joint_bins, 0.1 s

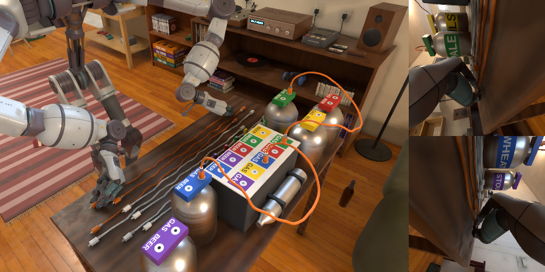R joints 98 46 -127 115 9 -105 76, 580 -373 20, 3 -84 -55, 100 -1 7, 0, tips 20 43 152, 24 73 154, 8 55 79. L joints 98 45 -127 114 9 -104 76, 590 366 19, 4 84 -55, -100 0 -7, 0, tips 20 -44 152, 24 -74 154, 9 -56 79. Torso joints 477. Base. Camera 1249 -584 781, -51 59 -63, 76 65 -1

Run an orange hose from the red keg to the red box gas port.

130 129 128 130 129 127 127 0 128 123 130 127 133 130 128 128 128 131 128 127 130 130 127 127 0 128 132 130 127 123 130 128 128 128 129 128 128 128
